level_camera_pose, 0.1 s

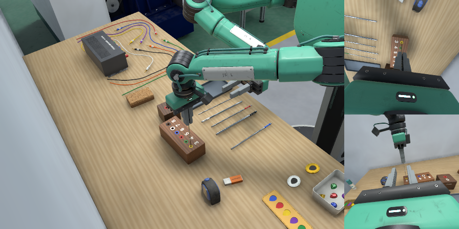R 109 687 784, -84 1 -54, -54 0 84, 30. L -32 718 697, 0 100 -1, -84 0 -54, 2. Camera 907, -8 70 71, 99 11 0
R527672446416501446446500584030 L492679424500600499416500446002

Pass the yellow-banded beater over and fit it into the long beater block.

L492681424500600499416500446000
